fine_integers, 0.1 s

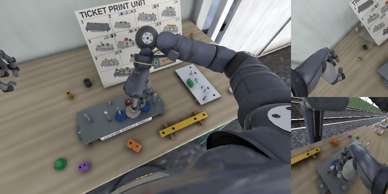R 361 -135 916, -24 -13 -96, -48 88 0, 11, tips 18 29 107, 18 65 108, 6 44 73, -10 41 64, -22 41 56. L 509 200 1051, 0 0 -100, -98 17 0, 11, tips 18 -29 106, 18 -65 108, 7 -44 74, -10 -40 66, -22 -39 60. Base. Head -25 57. Camera 125 -29 1369, 49 -23 -84, -42 -91 0
36050,-13480,91621,7122,-27801,1001,1078,1759,2866,10669,1804,6526,10807,648,4361,7275,-977,4079,6396,-2197,4078,5607,50854,20005,105150,-20180,24069,10,1077,1789,-2888,10608,1787,-6536,10789,651,-4394,7367,-980,-4049,6578,-2162,-3926,5958,0,0,0,-4300,9977

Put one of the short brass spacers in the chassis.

36045,-13526,95279,7121,-27791,981,1115,1743,2864,10670,1806,6533,10804,649,4325,7435,-977,4050,6532,-2190,4079,5752,50844,19998,105161,-20179,24069,8,1044,1785,-2895,10600,1789,-6496,10783,652,-4397,7379,-983,-4050,6525,-2132,-3934,5910,0,0,0,-4300,9977
